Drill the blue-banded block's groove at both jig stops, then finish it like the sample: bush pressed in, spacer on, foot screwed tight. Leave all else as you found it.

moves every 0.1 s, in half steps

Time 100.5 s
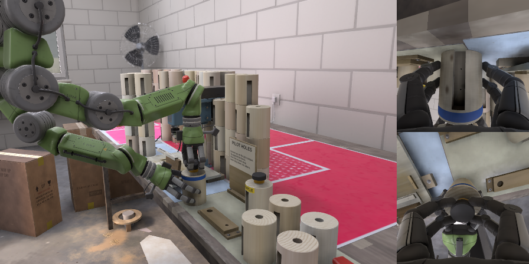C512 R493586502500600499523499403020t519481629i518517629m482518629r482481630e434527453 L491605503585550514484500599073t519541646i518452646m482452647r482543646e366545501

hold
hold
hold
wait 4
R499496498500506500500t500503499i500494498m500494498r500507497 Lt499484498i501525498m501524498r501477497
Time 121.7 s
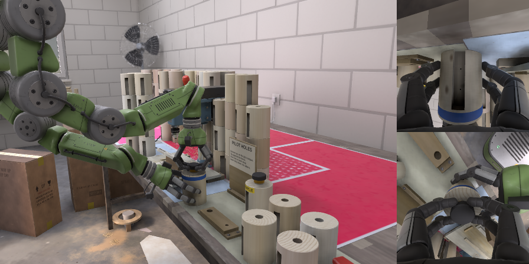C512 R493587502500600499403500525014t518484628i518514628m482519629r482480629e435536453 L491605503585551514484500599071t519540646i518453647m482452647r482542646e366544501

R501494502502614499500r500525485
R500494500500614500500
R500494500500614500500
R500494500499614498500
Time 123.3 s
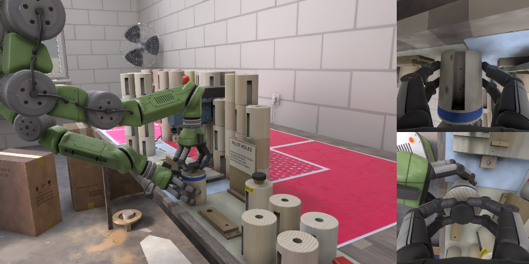C512 R493587503500600500584500555014t518484628i518514628m482519629r482480629e434526453 L491605503585550513486499599071t519540646i518453647m482452647r482541646e366544501

R499496498499574498500
R500496500500568500500
R499496498500556500500
R497496499502534499500
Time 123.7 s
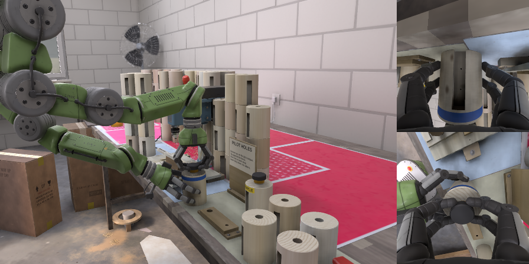C512 R493587502500600499599500512014t518483628i518513628m482519629r482480629e434524453 L491605503586550512487499599071t519540646i518453647m482452647r482541646e366544501

R497496499502516499500t500512493i500482488r500526484
Re505522504
hold
hold
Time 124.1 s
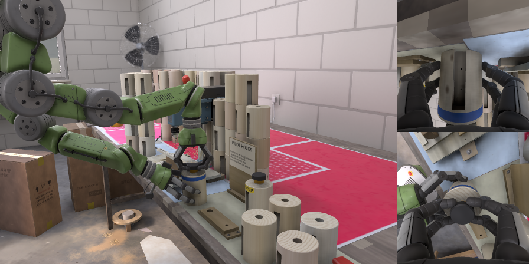C512 R493587502501600500600499508014t517483628i518513628m482519629r482480629e434525452 L491605502586550511487500599071t519540646i518453647m482452646r482541646e366544501

Re505516504
Re505516504
R497494499
Re505514504
Re507516503
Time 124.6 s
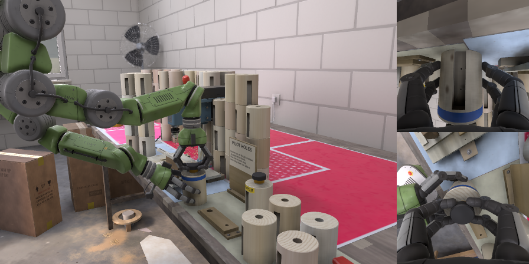C512 R493587502501600500600499508014t517483628i518513628m482519629r482480629e434526452 L491605503586550511487500599071t519540646i518453647m482452646r482541646e366544501

R500494500
hold
hold
R497494499500518500500
R497494499500528500500
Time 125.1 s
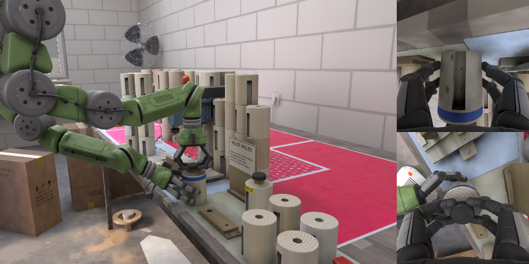C512 R493587502501600500600499505014t517483628i518513628m482519629r482480629e434526452 L491605503586550511487499599071t519540646i518453647m482452646r482541646e366544501

R497494499500532500500
R497494499500532500500
Re507502503
R498494501501512502500
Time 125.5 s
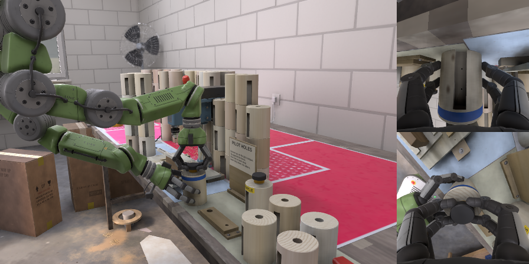C512 R493587502501600499600499490014t517483628i518513628m482519629r482480629e434526452 L491605502586550511487500599070t519540646i518454647m482452646r482542646e366544501

Ri500482489m500475486r500526483
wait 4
R497492499
hold
hold
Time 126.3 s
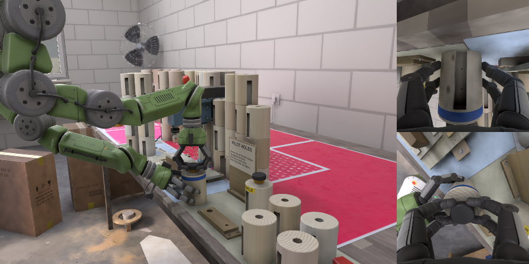C512 R493587502500600500599500490014t517483628i518513628m482519629r482480629e434526452 L491605502586550511488500599070t519540646i518454647m482452646r482542646e366544501

R498492501500500500500t501510495i500486493m500480490r500521488
R498490501500492500500t500503499i500495498m500492498r500508497
R497490499500494500500t500499500i500499500m500499500r500501500
R499490498t500499499i500501499m500501499r500500499
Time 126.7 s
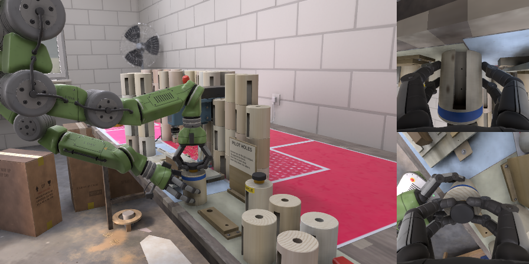C512 R493587503501600500600499497016t518481630i518514630m482520630r482479631e434526452 L491605503586550512486500599070t519540646i518454647m482452646r482542646e366544501

R499480498t500499499i500501499m500501499r500500499
R501466497t500498499i500502498m500501499r500500498
R501460497t500495499i500506499m500505500r500497498
R500466496t500489500i500515499m500510500r500491498
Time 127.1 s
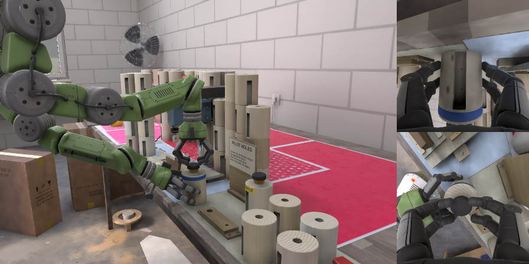C512 R494582503501600500600499495022t518479629i518517629m482522630r482477630e434523453 L491605503585550514485499599070t519540646i518453647m482452646r482542646e366544501

R496486498t500491502i500514502m500509501r500492501
Rt501495501r500495501
hold
R497500499
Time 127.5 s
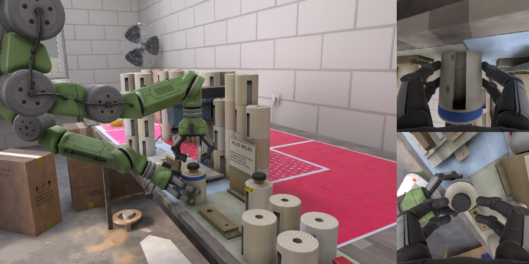C512 R494579502501600500600499495045t518469630i518530630m482531630r482469630e434523453 L491605503585551514484500599070t519540646i518453647m482452646r482542646e366544501

hold
hold
R497500499
R497502499
R497502499
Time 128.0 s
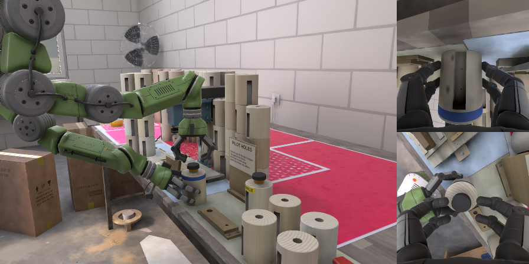C512 R494579502500600500600500495045t519469630i518531631m482531631r482469630e434523453 L491605503585551514484500599070t519540646i518453647m482452646r482542646e366544501

hold
hold
R496484490e497486495 Lt499468491i499550485m499550486r499453483e504492500
R495468482 Lt500486498i500522498m500522498r500478497
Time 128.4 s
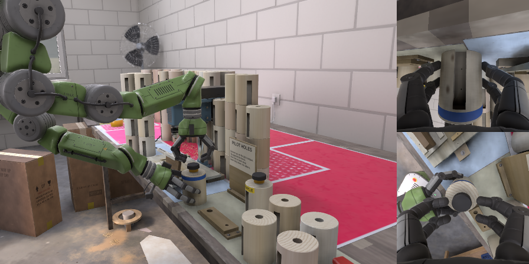C512 R493578501500600499600500495045t519469630i518531631m482531631r482469630e434522452 L491605503585551514484500599070t519540646i518453647m482452646r482542646e366544501

R493460478 Lt500501500i500500501m500500501r500500501
R490462478 Lt500501500i500499500m500499500r500501500
R493458478 Lt500501500i500499500m500499500r500501500
R493458478 L494496499t500501500i500499500m500499500r500501500
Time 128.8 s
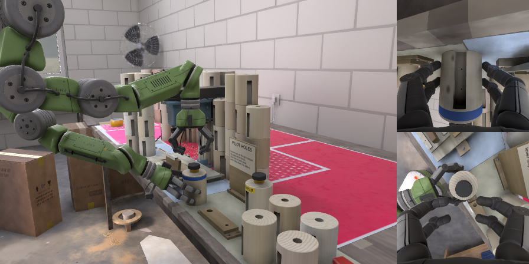C512 R492571497501600500600499495045t519469630i518531631m482531631r482469630e432518449 L491605503585550514484500599075t519542646i518451647m482450647r482545647e367543501

R493460478e496492493 L478486495t500504500i500496500m500497500r500504500
R493462478 L460474492t500514500i500490500m500490500r500511499
R494464480e500500496 L447468491t499517501i500486500m500485500r500518499
R494468483 L442464492t499515500i500487499r500514499
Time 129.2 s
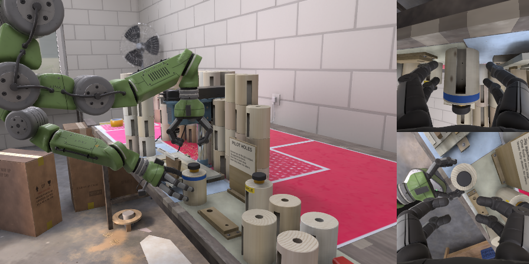C512 R492563492501600500600499495045t519469630i518531631m482531631r482469630e431517447 L485602502585550514484500599090t519551646i518445647m482444647r482551647e358543501

R496480490 L442464492500500500500i500494499m500494499r500508500
L442466492i500499500m500500499
L452472492i500502500m500503500
L465478494m500503500
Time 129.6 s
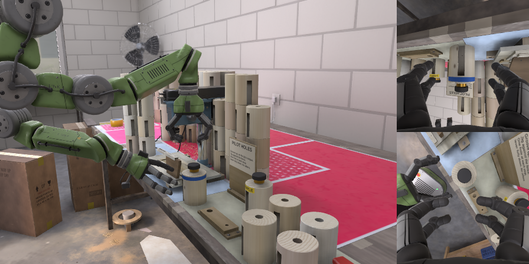C512 R491560491500600500600500495045t519469630i518531631m482531631r482469630e431516447 L472594500585551514484500599109t518562646i518437647m482436646r482563646e345541502

L481488496
hold
L498498501
hold
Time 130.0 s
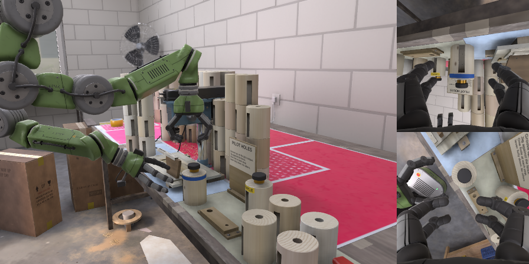C512 R491560491500600500600500495045t519469630i518531631m482531631r482469630e431516447 L469592499585550514484500599108t518562646i518438647m482438647r482563646e342541503

hold
hold
hold
hold
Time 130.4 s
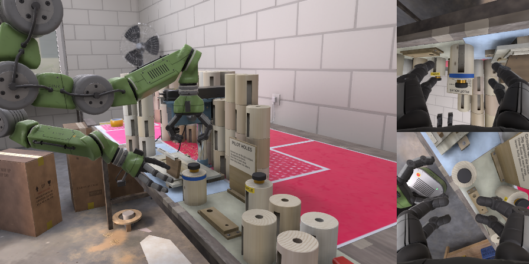C512 R491560491500600500600500495045t519469630i518531631m482531631r482469630e431516447 L469592500585550514484500599108t518562646i518438647m482438647r482563646e342541503

hold
hold
hold
hold
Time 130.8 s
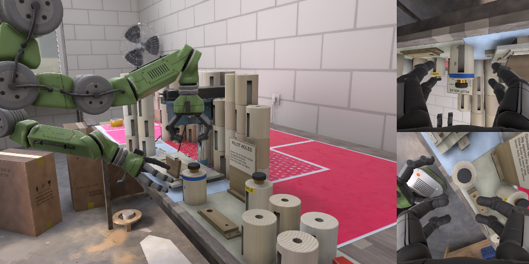C512 R491560491500600500600500495045t519469630i518531631m482531631r482469630e431516447 L469592500585550514484500599108t518562646i518438647m482438647r482563646e342541503

done
